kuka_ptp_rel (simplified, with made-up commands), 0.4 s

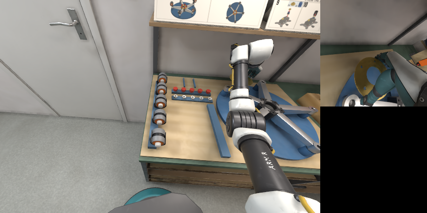R joints 74 33 57 -7 -88 37, 627 -607 117, 2 -3 -100, 46 -89 4, 96, tips 15 -18 119, 21 112 121, 4 111 123, -12 107 121, -28 102 104. Torso joints 148. Base. Head -13 35. Camera 202 -24 485, 62 -18 -76, -21 -98 5

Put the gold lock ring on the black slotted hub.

PTP_REL {A1 0.34, A2 5.16, A3 -4.28, A4 -1.12, A5 -0.06, A6 6.06}
SET_thumb({thumb_x -1.3, thumb_y -0.7, thumb_z -0.4})
SET_ring({ring_x 0.2, ring_y -1.3, ring_z 0.2})
